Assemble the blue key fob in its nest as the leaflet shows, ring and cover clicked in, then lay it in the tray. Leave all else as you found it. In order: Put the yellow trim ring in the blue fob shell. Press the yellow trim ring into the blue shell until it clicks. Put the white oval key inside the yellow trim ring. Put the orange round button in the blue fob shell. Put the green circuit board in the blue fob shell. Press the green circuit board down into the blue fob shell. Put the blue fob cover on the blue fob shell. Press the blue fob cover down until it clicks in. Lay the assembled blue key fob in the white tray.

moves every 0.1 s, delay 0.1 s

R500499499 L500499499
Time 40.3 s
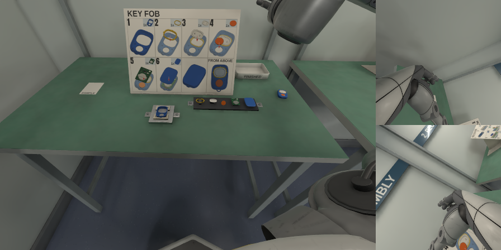C546 R544514390441491580579514559104t509490633i525612635m507613635r489613631e631531308 L394538312542497591586471459104t509510633i525388635m506387635r489387631e354595214

R500498499 L500498499
R501495499e500497501 L500495499e500497500
R501491499e500493501 L500492499e501493500
R501487498e500489501 L501488499e501489500
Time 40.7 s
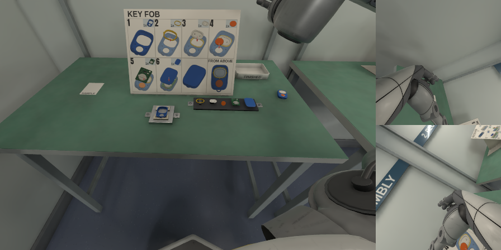C546 R544513390441491580579514559104t509490633i525612635m507613635r489613631e631532308 L393538312542497591586471459104t509510633i525388635m506387635r489387631e354595214

R500485498e499486502 L501484499e500485500
R500481499e499482502 L500480499e500481500
R500477499e499479502 L500477499e500478501
R500473499e499478502 L500474498e499475502
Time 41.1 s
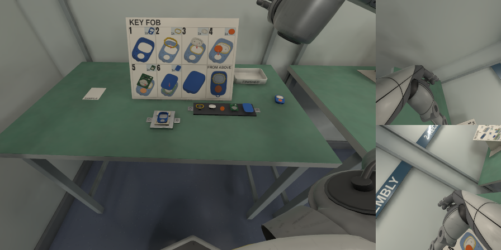C546 R544514390441491580579514559104t509490633i525612635m507613635r489613631e631532308 L394538312542497591586471459104t509510633i525388635m506387635r489387631e354595214

R500471499e499478502 L500471498e498473503
R501473499e499479502 L500473499e498474502
R501475499e499479501 L501475499e499476502
R500479499e500479501 L501479499e501480500
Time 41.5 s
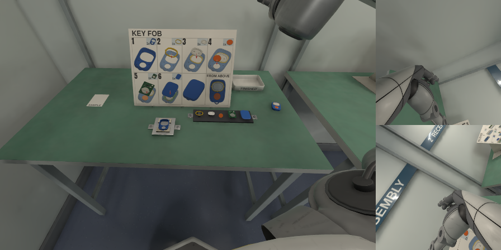C546 R544512390441491580579514559104t509490633i525612635m507613635r489613631e631532308 L393536312542497591586471459104t509510633i525388635m506387635r489387631e353594215

R500477498e499479502 L500477499e500479501
R500477498e499480502 L500478499e500479500
R500478499e500480501 L500479499e500480500
R500480499e500481501 L501480499e501481500
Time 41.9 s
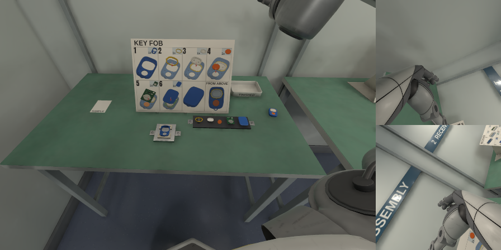C546 R544512390441491580579514559104t509490633i525612635m507613635r489613631e631532308 L394536312542497591586471459104t509510633i525388635m506387635r489387631e353594215

R501478499e500480501 L500478499e500479501
R501478499e499481502 L500477499e500479501
R501478498e499480502 L500478498e501480500
R500477498e499479502 L501477498e501479500
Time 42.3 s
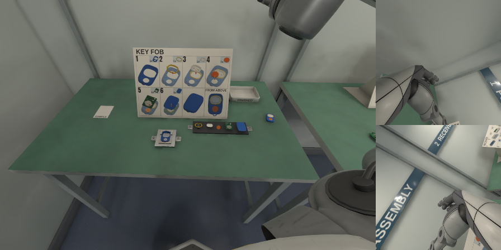C546 R544512390441491580579514559104t509490633i525612635m507613635r489613631e631532308 L393536312542497591586471459104t509510633i525388635m506387635r489387631e353594215

R500475499e499478502 L501476499e500477501
R500476499e499479502 L500476499e500477501
R501477499e499479501 L500476499e500477501
R501477498e500479501 L500477499e500478500
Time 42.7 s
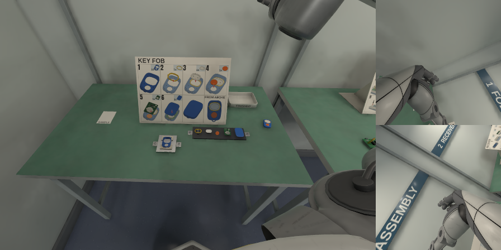C546 R544512390441491580579514559104t509490633i525612635m507613635r489613631e631532308 L394536312542497591586471459104t509510633i525388635m506387635r489387631e353594215

R501476498e499479501 L500477499e500478500
R500478499e499479502 L500478498e500479500
R500479499e499480502 L501479498e501480500
R500478499e499480502 L501478499e501480500
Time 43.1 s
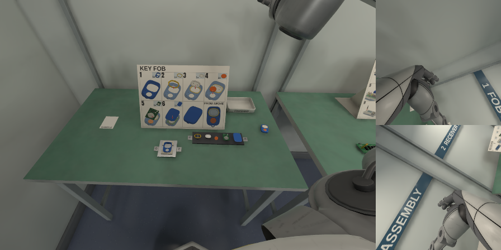C546 R544512390441491580579514559104t509490633i525612635m507613635r489613631e631532308 L394536312542497591586471459104t509510633i525388635m506387635r489387631e353594215

R501475498e499478502 L500476499e500477501
R501477498e499479501 L500477499e500478500
R500477498e499480502 L500477498e500478501
R500478499e499480502 L500478499e500479501
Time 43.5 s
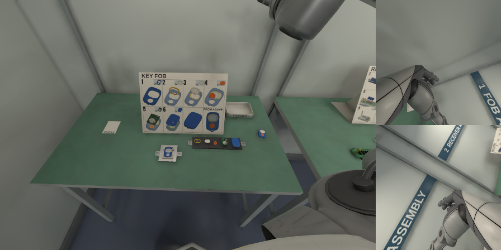C546 R544512390441491580579514559104t509490633i525612635m507613635r489613631e631531308 L394536312542497591586471459104t509510633i525388635m506387635r489387631e353593214

R500479499e499481502 L500479499e501480501
R501478499e499481502 L501478499e500480501
R501478498e499480502 L501478498e501479500
R501476498e499478502 L501476498e500478500
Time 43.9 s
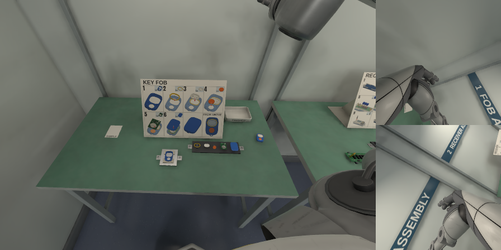C546 R544512390441491580579514559104t509490633i525612635m507613635r489613631e631532308 L394536312542497591586471459104t509510633i525388635m506387635r489387631e353594214

R500477498e499478502 L500477498e501478500
R500478499e499479502 L500479499e501480500
R500482499e500480501 L500482499e502484498
R501486499e500484501 L500486499e502487498
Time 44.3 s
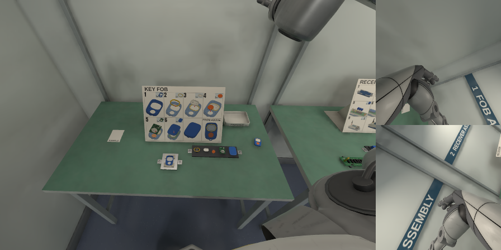C546 R544512390441491580579514559104t509490633i525612635m507613635r489613631e631532308 L394537312542497591586471459104t509510633i525388635m506387635r489387631e353594214

R501490498e500490501 L500490499e501491499
Re499497502 L501494499
R500497499
hold
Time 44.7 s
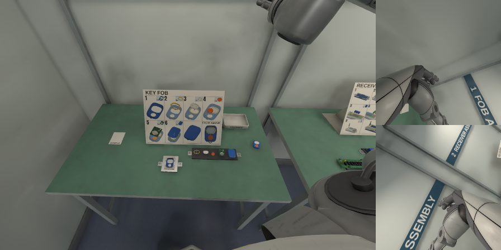C546 R544514390441491580579514559104t509490633i525612635m507613635r489613631e631531308 L394538312542497591586471459104t509510633i525388635m506387635r489387631e354595214

L500499498
hold
R501498498
Rm500499500
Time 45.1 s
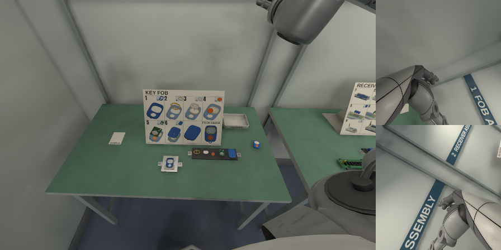C546 R544514390441491580579514559104t509490633i525612635m507613635r489613631e631531308 L394538311542497591586471459104t509510633i525388635m506387635r489387631e354595213

Ri497500500m499484499r500491501
Ri494500500m498457486r499460495
Ri493500499m500442461r500434467
Ri495500499m501456450r500446446 L500499499
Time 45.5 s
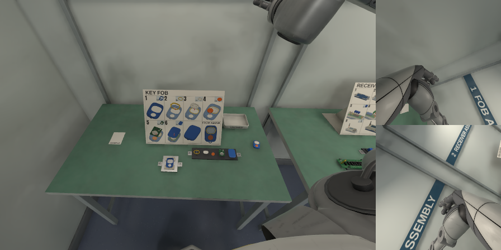C546 R544514390441491580579514559083t509490633i519612635m505567619r487568623e631531308 L394538311542497591586471459104t509510633i525388635m506387635r489387631e354595213

Rm502480462r502475452
Rr501496474
Rr501500491
Rr500500496
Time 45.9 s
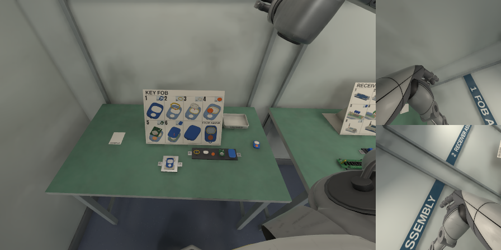C546 R544514390441491580579514559073t509490633i517612634m506547581r489543574e631531308 L394538312542497591586471459104t509510633i525388635m506387635r489387631e354595213

hold
R497502502500497502500t501505501i500491502r500500499 L507502498498503498500
R490509509500492506500t501508501i499488502 L519510496494510492500
R482519515498487511500t502511500i500487501 L531517493490516487500
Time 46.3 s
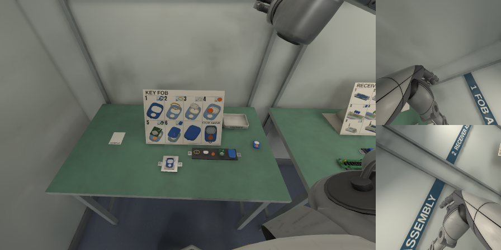C546 R543514391439490579577515562068t509493634i517607635m507547581r489543572e631531308 L396539311545498589584468457104t509510633i525388635m506387635r489387631e354594214

R474532519495481515500t502510500i500489498 L539520490488520483500
R470543517491478518500t502510499i500490495 L542519486487521481500
R470551511487478519500t502509496i500490492 L543515482486522479500
R472554502484479520500t503510492i500490490e499529505 L541511479486522478500
